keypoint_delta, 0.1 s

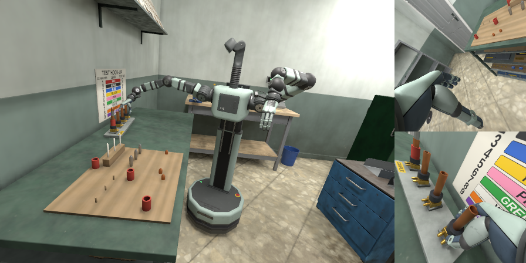R -512 391 1335, 17 95 -27, -84 0 -54, 40, tips 12 13 104, 20 65 105, 5 66 105, -9 34 55. L 331 213 779, 0 100 0, 41 0 91, 81, tips 13 10 103, 18 -89 104, 3 -89 105, -11 -90 102. Base. Camera 455, 4 34 94, 99 -11 0

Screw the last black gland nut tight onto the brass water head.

R494501497499500506521501505t500505500i500495500m501495500r500500500 L500500500499500501499500501
